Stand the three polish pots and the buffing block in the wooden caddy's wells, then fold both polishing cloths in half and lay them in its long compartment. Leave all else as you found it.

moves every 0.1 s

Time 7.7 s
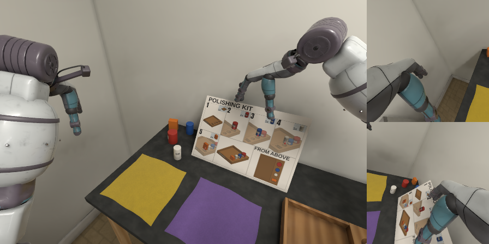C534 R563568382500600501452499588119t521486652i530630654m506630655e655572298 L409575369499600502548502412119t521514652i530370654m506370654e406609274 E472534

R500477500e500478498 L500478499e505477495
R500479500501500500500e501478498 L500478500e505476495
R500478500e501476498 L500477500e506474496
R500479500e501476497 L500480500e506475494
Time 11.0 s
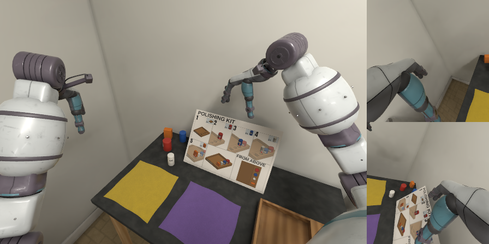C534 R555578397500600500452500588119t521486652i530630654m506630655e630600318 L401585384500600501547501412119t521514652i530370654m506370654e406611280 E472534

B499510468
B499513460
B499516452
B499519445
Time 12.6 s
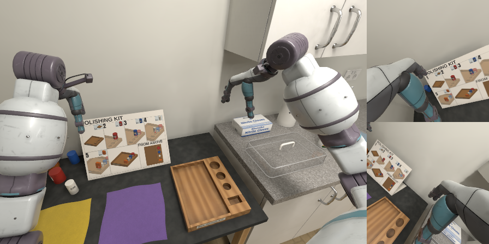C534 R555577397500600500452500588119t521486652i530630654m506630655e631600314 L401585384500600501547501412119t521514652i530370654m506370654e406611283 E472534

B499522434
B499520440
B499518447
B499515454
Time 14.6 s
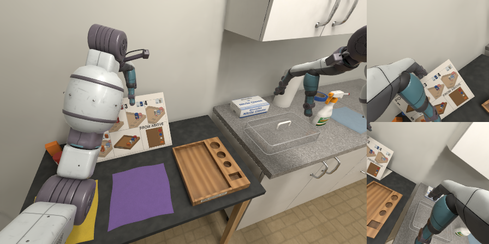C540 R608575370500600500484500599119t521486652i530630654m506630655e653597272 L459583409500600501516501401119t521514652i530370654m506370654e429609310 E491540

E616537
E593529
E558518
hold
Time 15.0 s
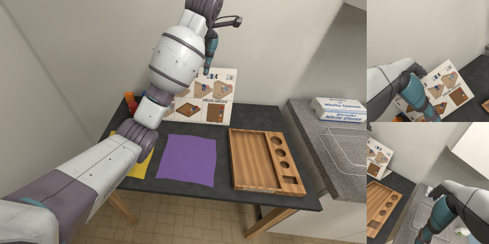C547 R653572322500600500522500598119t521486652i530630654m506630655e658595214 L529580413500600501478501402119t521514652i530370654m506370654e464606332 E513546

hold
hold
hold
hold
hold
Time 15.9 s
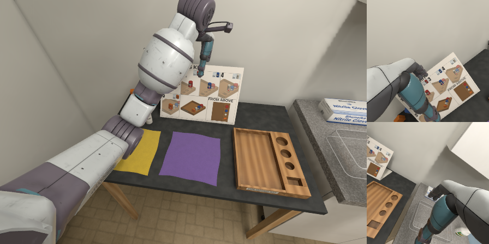C547 R655572319500600500524500597119t521486652i530630654m506630655e657595210 L522585414500600501474501403113t522509653i530376655m506375654e450607334 E514547

L449522506499502499500t500490500i500510500m500511500
L450523506500502500500t500490500i500510500m500511500
L450523506500503500500t500490500i500510500m500511500
L450523506t500495500i500501500m500502500
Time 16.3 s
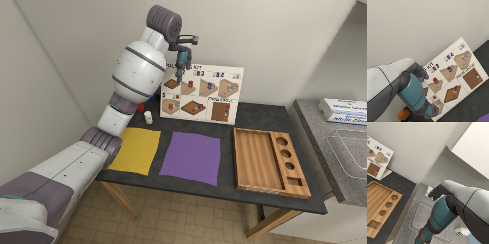C547 R655572319500600500524500597119t521486652i530630654m506630655e657595211 L497596417500600501470501405084t522494653i530390655m506390654e432614328 E514547

L449523507499502500500t500483500i500509500m500505500
L449523507499502500500t500498500i500501500m500502500
L450523507500502500500t499500500i500503500m500504500
L452524507500502500500t500505500
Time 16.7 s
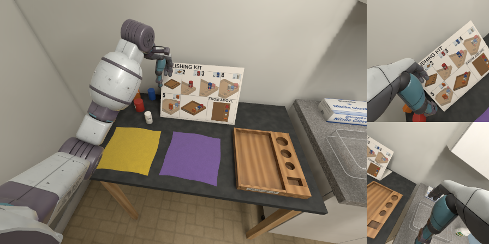C547 R655572319500600500524500597119t521486652i530630654m506630655e657595210 L476606420501600500467500406076t521490653i530393655m506393654e417618321 E514547

L453525509500503500500
L453526512500503500500
L454528514500502500500
L456530517500502500500
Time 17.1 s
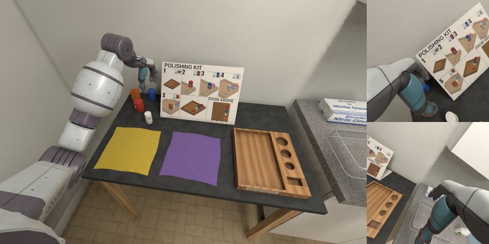C547 R655572319500600500524500597119t521486652i530630654m506630655e657595210 L456617426501600500463500407077t521491653i530393655m506394654e405620314 E514547

L460531520500503501500
L463533522500503501500
L467534523500502500500
L471535520501501500500
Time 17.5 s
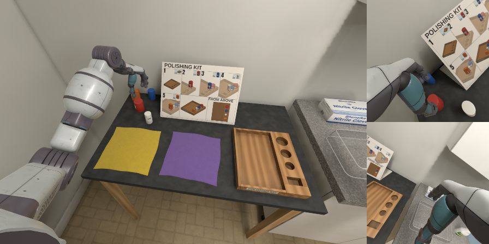C547 R655572319500600500524500597119t521486652i530630654m506630655e657595211 L442630434500600499459499409077t521491653i530394655m506394654e400619312 E514547

L481530514501501500500
L490523507
L497513503
L499507500
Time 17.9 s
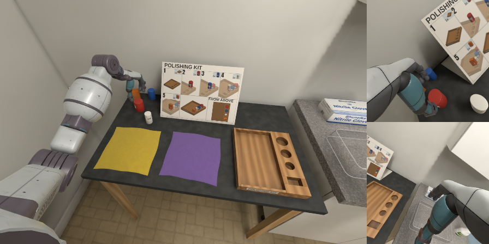C547 R655572319500600500524500597119t521486652i530630654m506630655e657595210 L436641438501600500459500409077t521491653i530394655m506394654e399620311 E514547

hold
L500501500
hold
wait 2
L500510498
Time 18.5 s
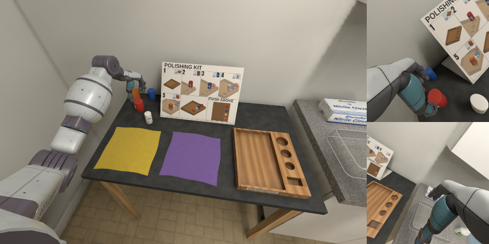C547 R655572319500600500524500597119t521486652i530630654m506630655e657595210 L436641438500600500459500409077t521491653i530394655m506394654e399620310 E514547

L500520495
L500526495
L500522499t500499500m500502500
L500521500t500496500i500504500m500505500
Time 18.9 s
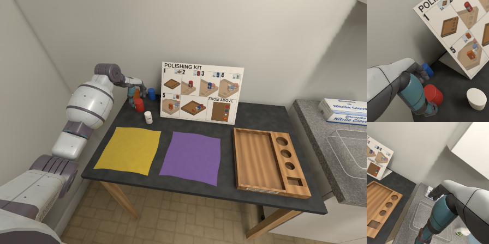C547 R655572319500600500524500597119t521486652i530630654m506630655e657595211 L436650437500600500459500409076t521490653i530394655m506394654e400623307 E514547

L500518500m500505500
L500511500t500496500m500505500
Lt500496500i500504500m500504500
Lt500496500i500504500
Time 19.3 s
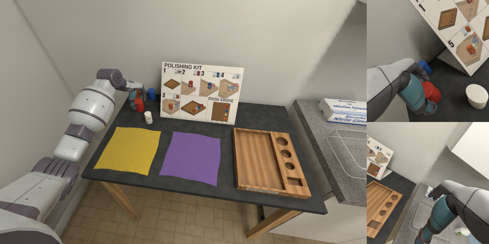C547 R655572319500600500524500597119t521486652i530630654m506630655e657595210 L436655437500600500459500409068t522487653i530397655m506400655e400625306 E514547

Lt500495500i500505500m500503500
Lt500493500i500507500m500506500
Lt500491500i500509500
Lt500491500i500506500m500505500
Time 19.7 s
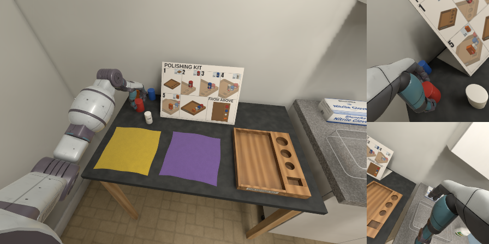C547 R655572319500600500524500597119t521486652i530630654m506630655e657595210 L436655437500600500459500409052t522479654i530406655m506406655e400625306 E514547

Lt500502500i500506500m500505500
Lt500499499i500503499m500501499
Lt500490498i500508498m500502499
Lt501479496i500511497m500504498
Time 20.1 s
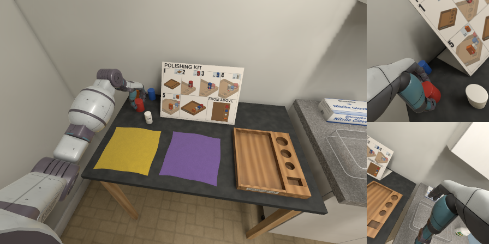C547 R655572319500600500524500597119t521486652i530630654m506630655e657595210 L436655437500600500459500409047t522477653i530411654m506409654e400625306 E514547

Lt502476495i500513497m500505499
Lt502477495i500516497m500507499
hold
hold
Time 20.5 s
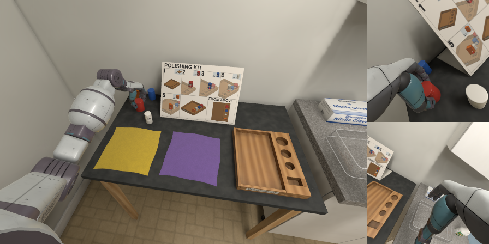C547 R655572319500600500524500597119t521486652i530630654m506630655e657595211 L436655437500600500459500409044t521475653i530411655m506411654e400625306 E514547

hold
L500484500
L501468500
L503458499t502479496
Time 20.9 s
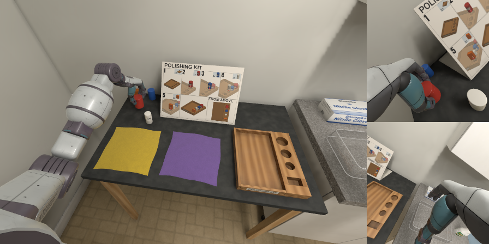C547 R655572319500600500524500597119t521486652i530630654m506630655e657595210 L437646437500600500459501409044t521475653i530411655m506411654e399623307 E514547

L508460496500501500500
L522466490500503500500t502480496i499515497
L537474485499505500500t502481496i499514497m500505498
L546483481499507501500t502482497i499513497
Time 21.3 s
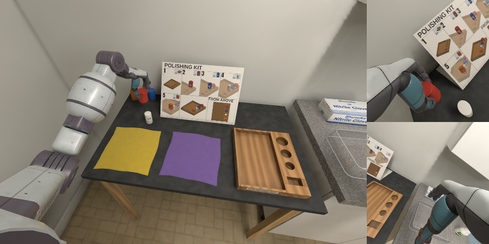C547 R655572319500600500524500597119t521486652i530630654m506630655e658595211 L448633432500600500454500411044t521475653i530411655m506411654e400621310 E514547

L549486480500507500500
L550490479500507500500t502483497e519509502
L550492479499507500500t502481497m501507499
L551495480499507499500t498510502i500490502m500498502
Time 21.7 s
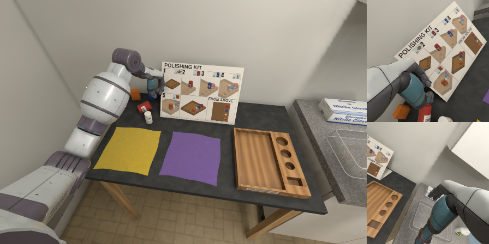C547 R655572319500600500524500597119t521486652i530630654m506630655e657595211 L469629423499600500445500417018t524458650i529423652m506416653e407624311 E514547

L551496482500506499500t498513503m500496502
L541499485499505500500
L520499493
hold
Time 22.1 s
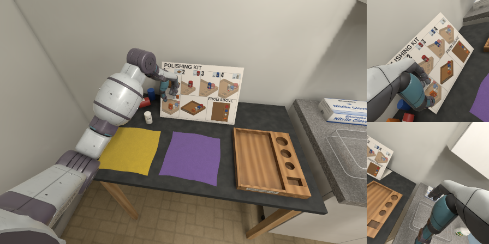C547 R655572319500600500524500597119t521486652i530630654m506630655e657595210 L483628418499600500440499420039t521472653i530412654m506412654e413625312 E514547

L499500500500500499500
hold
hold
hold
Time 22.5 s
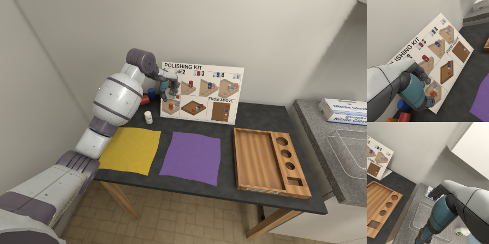C547 R655572319500600500524500597119t521486652i530630654m506630655e657595210 L483628418500600500440500420040t521472653i529412654m506412654e414626312 E514547

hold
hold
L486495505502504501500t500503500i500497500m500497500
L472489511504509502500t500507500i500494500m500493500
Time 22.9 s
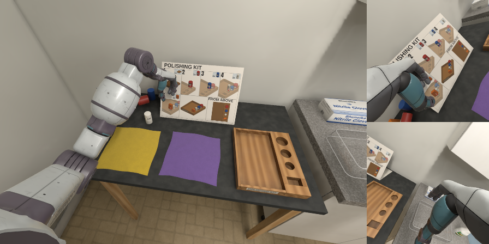C547 R655572319500600500524500597119t521486652i530630654m506630655e657595210 L481628418499600501438500421041t521472653i530411654m506411654e412625312 E514547

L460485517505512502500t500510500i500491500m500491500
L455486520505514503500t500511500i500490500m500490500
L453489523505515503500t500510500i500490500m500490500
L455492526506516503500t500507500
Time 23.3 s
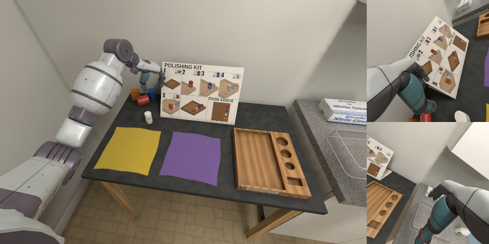C547 R655572319500600500524500597119t521486652i530630654m506630655e658595210 L460621429496599511422503438068t521486653i530398654m506398654e402617315 E514547

L457498528506516504500
L459503530506516504500
L462509532507516504500
L464514533507516504500
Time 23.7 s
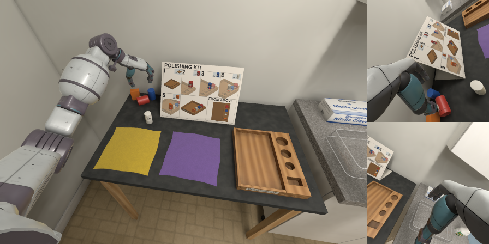C547 R655572319500600500524500597119t521486652i530630654m506630655e657595210 L443624442494598521409503459072t521488653i530396654m506396654e397608320 E514547

L467518534506516504500
L468520536506515504500
L471524534506514504500
L474526530506513503500
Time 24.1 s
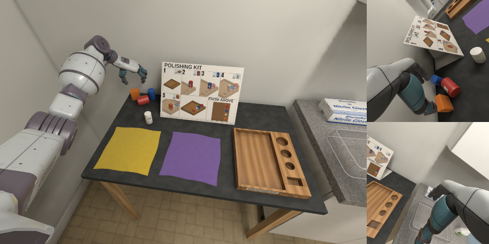C547 R655572319501600500524500597119t521486652i530630654m506630655e657595210 L429633458495595530402501481072t521488653i530396654m506396654e401598329 E514547

L483524519504508503500
L491518510502504502500
L497512503
L499505501501500501500
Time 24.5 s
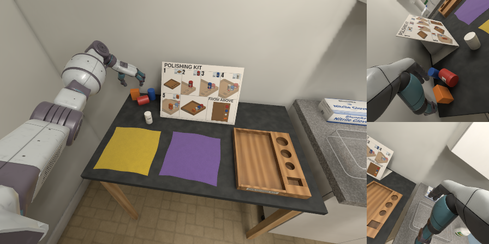C547 R655572319500600500524500597119t521486652i530630654m506630655e657595210 L426640462496594533401500487072t521488653i530396654m506396654e406592334 E514547

L499503500
L500502501
L500501501
hold
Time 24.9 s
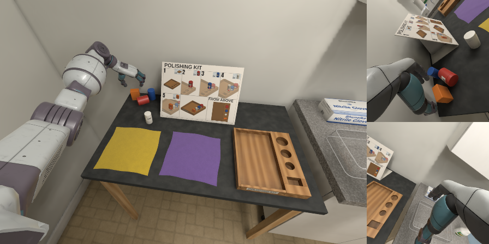C547 R655572319500600500524500597119t521486652i530630654m506630655e657595210 L426641462495594534401500487072t521488653i530396654m506396654e406593334 E514547

hold
hold
L500510499500501500500
L500521498500502500500
L500526498
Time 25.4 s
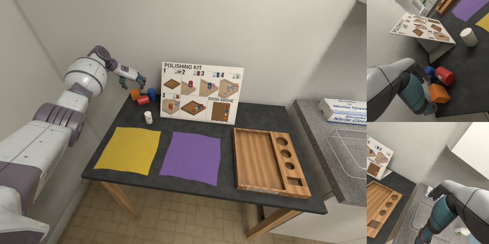C547 R655572319500600500524500597119t521486652i530630654m506630655e657595210 L426647462496594534401500488072t521488653i530396654m506396654e407593334 E514547

L500523499t500496500i500502500m500502500
L501521500t500494500i500505500m500505500
L501518500i500505500
L500510500t500498500i500501500m500501500
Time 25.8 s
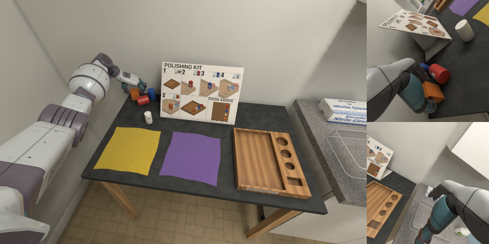C547 R655572319500600500524500597119t521486652i530630654m506630655e657595210 L426655462496594534401500488062t521483653i530401654m506400654e410595334 E514547

Lt500491499i500505500m500502500
Lt500501500i500501500m500501500
Lt500494500i500505500m500504500
Lt501488498i500510499m500507499
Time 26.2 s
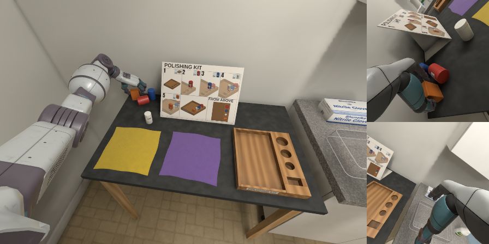C547 R655572319500600500524500597119t521486652i530630654m506630655e657595210 L426655462496594534401500488055t521479653i529404654m506402654e410595335 E514547

Lt502478496i500515498m500509498
Lt501480496i500513498m500508498
Lt501480496i500516497m500508499
hold
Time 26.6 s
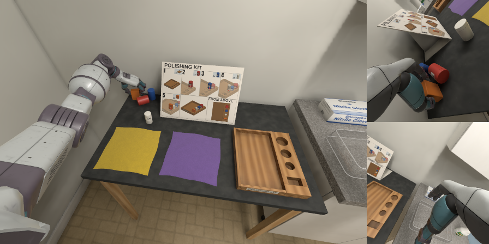C547 R655572319500600500524500597119t521486652i530630654m506630655e657595210 L426655462496594534401500488047t521474653i530407654m506407654e410595334 E514547

Lt502479496i500516497m500508499
hold
hold
L500485500
L500469500
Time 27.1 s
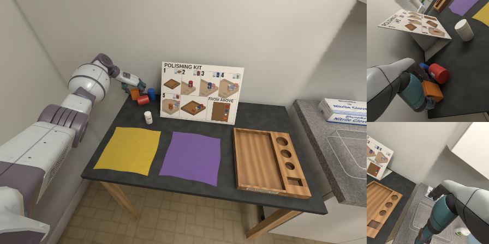C547 R655572318500600500524500597119t521486652i530630654m506630655e657595210 L426653461496594534401500488046t521475653i530408654m506407654e409595334 E514547

L502458498
L508460492
L520469481500501500500
L530479471500502500500
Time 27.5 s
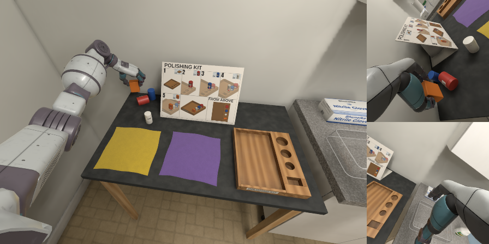C547 R655572319500600500524500597119t521486652i530630654m506630655e657595211 L428638459495594534401499488046t521475653i530408654m506407654e404597331 E514547

L537487465500502499500
L539489463500502499500
L540491462499503499500
L540492462
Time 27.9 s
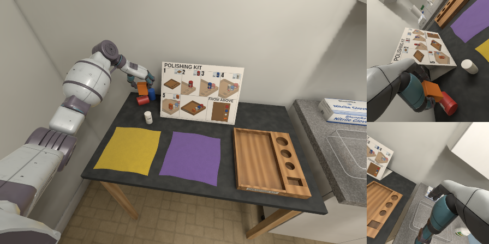C547 R655572319500600500524500597119t521486652i530630654m506630655e657595210 L446631442496594535400499492046t521475653i530408654m506407654e399608321 E514547

L541493463499502499500
L542495464500502499500
L543496465500502499500
L544498466499503499500
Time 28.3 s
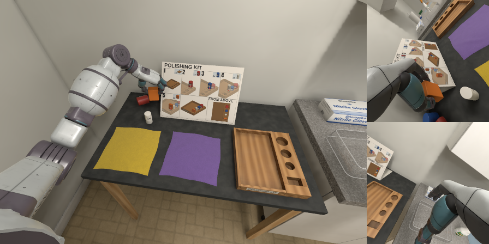C547 R655572319500600500524500597119t521486652i530630654m506630655e657595210 L461629428497594535400499494046t521475653i530408654m506407654e398616314 E514547

L544499466
L545499467499502499500
L545501467499502499500
L545501468500502500500
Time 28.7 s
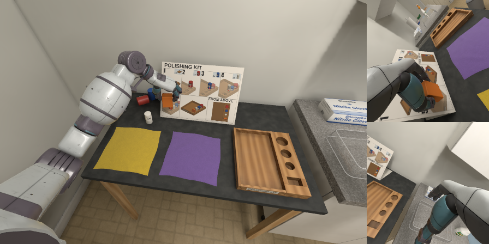C547 R655572319500600500524500597119t521486652i530630654m506630655e657595210 L483628412499594534400500497046t521475653i530408654m506407654e402622311 E514547

L545501468500502500500e518514495
L545501468500502500500e521514496
L545501468499502499500
L545501468499503499500
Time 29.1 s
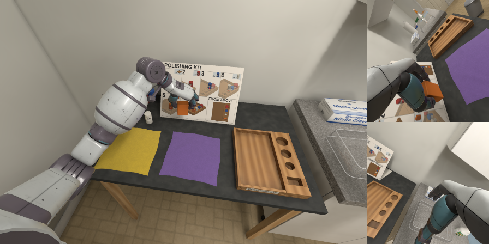C547 R655572319500600500524500597119t521486652i530630654m506630655e657595210 L503629398499594534400500499046t521475653i530408654m506408654e410627309 E514547

L545501468
L544501469500502500500
L545501468500502500500e526511497
L545501468500502500500e529511497
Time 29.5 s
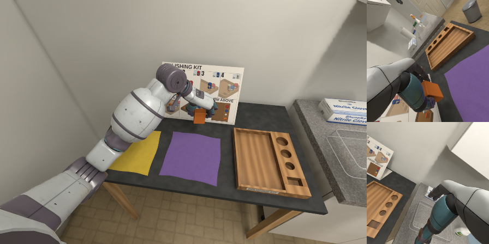C547 R655572319501600500524500597119t521486652i530630654m506630655e658595210 L522629384501594534400500503046t521475653i530408654m506408654e420631308 E514547

L545501468500502500500e529510497
L544501468500502499500e529509497
L545501467500502499500e530508497
L545502467500502500500e531507497
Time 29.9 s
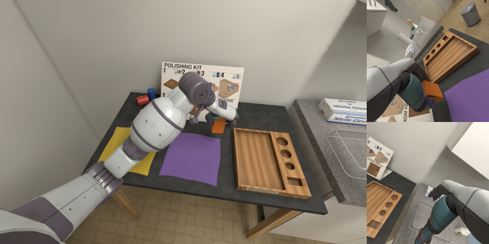C547 R655572318500600500524500597119t521486652i530630654m506630655e657595210 L541630370502594534400500505046t521475653i530408654m506408654e433636307 E514547

L545500468500502500500e533505497
L545500468499502499500e531503498
L545501468500503499500e522495507
L544501468e515487517
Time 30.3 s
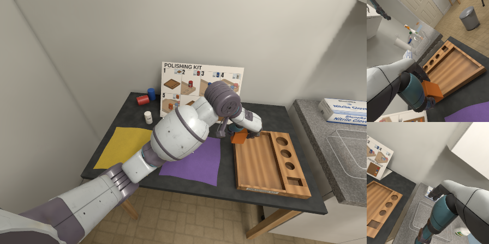C547 R655572319500600500524500597119t521486652i530630654m506630655e657595211 L561630356503594534400500508046t521475653i530408654m506408654e445636307 E514547

L544500468500502500500e512479525
L544501468499502499500e517481522
L544501469499502499500
L544503468499502499500
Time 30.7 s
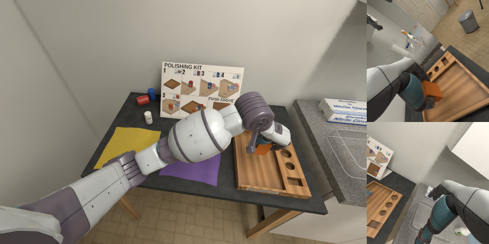C547 R655572318501600500524500597119t521486652i530630654m506630655e658595210 L580631342503594534401499511046t521475653i530408654m506408654e455630315 E514547

L545500468500502499500
L545500467500502499500
L544502467500502500500
L543505469500502500500e534492497
